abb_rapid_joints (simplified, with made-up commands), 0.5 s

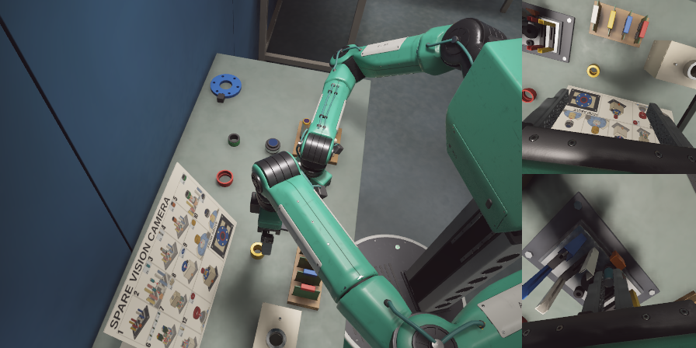R joints 27 44 -55 120 47 -95 24, 423 -205 66, 1 1 -100, -58 81 0, 13. L joints 91 15 -95 89 -89 85 -126, 589 -15 277, 1 0 -100, 34 94 1, 110. Torso joints 802. Base. Camera 724 382 1115, -14 -54 -83, -98 21 3
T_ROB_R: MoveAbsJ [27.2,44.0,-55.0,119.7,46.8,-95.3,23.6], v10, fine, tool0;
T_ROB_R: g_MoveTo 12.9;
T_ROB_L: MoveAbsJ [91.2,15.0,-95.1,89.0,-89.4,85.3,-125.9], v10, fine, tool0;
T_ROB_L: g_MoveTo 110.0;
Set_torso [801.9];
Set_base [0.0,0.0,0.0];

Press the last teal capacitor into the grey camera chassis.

T_ROB_R: MoveAbsJ [27.5,43.8,-55.0,119.9,46.9,-96.2,23.8], v10, fine, tool0;
T_ROB_R: g_MoveTo 27.9;
T_ROB_L: MoveAbsJ [91.1,15.0,-95.1,89.0,-89.5,85.2,-125.9], v10, fine, tool0;
Set_base [0.0,-0.1,0.0];
